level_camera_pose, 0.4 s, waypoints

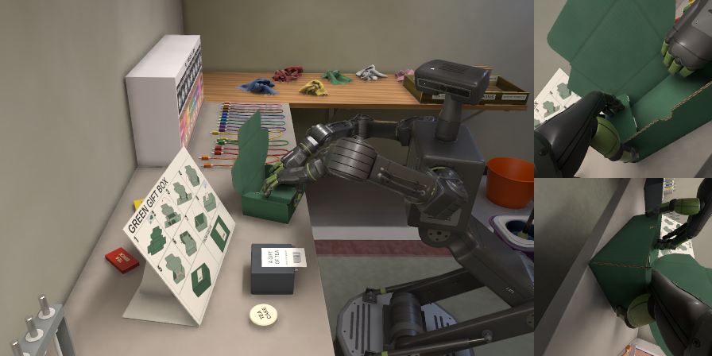R 54 777 1394, -64 72 27, -34 5 -94, 8, tips 15 37 122, 20 60 123, 5 61 123, -13 63 121, -28 67 109. L 58 734 1192, -30 95 -1, 90 28 -33, 79, tips 15 1 124, 21 -91 125, 5 -95 125, -11 -89 120, -27 -89 109. Base. Camera 804, 1 49 87, 100 -2 0
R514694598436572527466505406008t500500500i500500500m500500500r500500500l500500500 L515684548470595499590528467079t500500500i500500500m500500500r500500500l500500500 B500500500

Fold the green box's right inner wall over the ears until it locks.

R513698598436569534470519406001t504528488i500492498m500497500r500498499l501497500 L514686547474596498592524469075t500499500i500501500m499503500r498502502l500499500
